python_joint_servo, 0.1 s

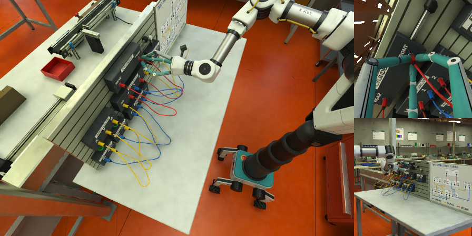R joints 94 23 -125 94 -1 -72 -57, 817 -40 330, 99 -6 -14, -14 1 -99, 11, tips 0 -9 199, 11 6 198, -11 7 198. Torso joints 477. Base. Camera 491 507 899, 14 -47 -87, -95 -31 2
arm.servo_j([1.641, 0.394, -2.180, 1.647, -0.022, -1.258, -0.998])
arm.gripper.move(0.011)
arm.move_thumb(0.000, -0.009, 0.199)
arm.move_index(0.011, 0.006, 0.198)
arm.move_middle(-0.011, 0.007, 0.198)
torso.move(0.477)
base.move(0.000, 0.000, 0.000)

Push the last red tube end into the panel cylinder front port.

arm.servo_j([1.640, 0.391, -2.179, 1.635, -0.020, -1.248, -0.999])
arm.gripper.move(0.016)
arm.move_thumb(0.000, 0.012, 0.188)
arm.move_index(-0.016, -0.009, 0.185)
arm.move_middle(0.017, -0.010, 0.184)
